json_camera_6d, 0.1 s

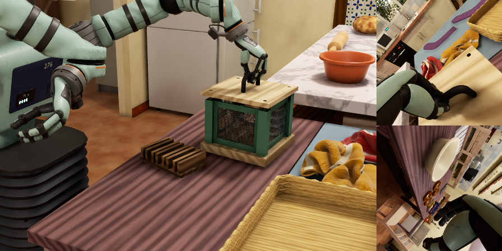R -289 8 855, -81 49 -32, 54 42 -73, 33, tips 12 16 104, 18 62 105, 3 62 105. L 168 -123 1306, -4 92 39, -95 -16 27, 0, tips 12 -34 104, 17 -42 106, 3 -42 104. Base. Camera 564, 0 -93 -37
{"right": {"position": [-0.289, 0.008, 0.855], "rotation": [0.220, 0.763, 0.608, 0.543, 0.422, -0.726], "gripper": 0.033, "thumb": [0.012, 0.016, 0.104], "index": [0.018, 0.062, 0.105], "middle": [0.003, 0.062, 0.105]}, "left": {"position": [0.168, -0.123, 1.306], "rotation": [-0.308, 0.358, -0.882, -0.950, -0.156, 0.269], "gripper": 0.000, "thumb": [0.012, -0.034, 0.104], "index": [0.017, -0.042, 0.106], "middle": [0.003, -0.042, 0.104]}, "base": [0.000, 0.000, 0.000]}

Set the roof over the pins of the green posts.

{"right": {"position": [-0.289, 0.008, 0.855], "rotation": [0.220, 0.763, 0.608, 0.543, 0.422, -0.726], "gripper": 0.033, "thumb": [0.013, 0.017, 0.105], "index": [0.018, 0.061, 0.105], "middle": [0.003, 0.062, 0.106]}, "left": {"position": [0.169, -0.118, 1.307], "rotation": [-0.308, 0.357, -0.882, -0.950, -0.156, 0.269], "gripper": 0.000, "thumb": [0.015, -0.044, 0.101], "index": [0.016, -0.033, 0.102], "middle": [0.004, -0.041, 0.104]}, "base": [0.000, 0.000, 0.000]}
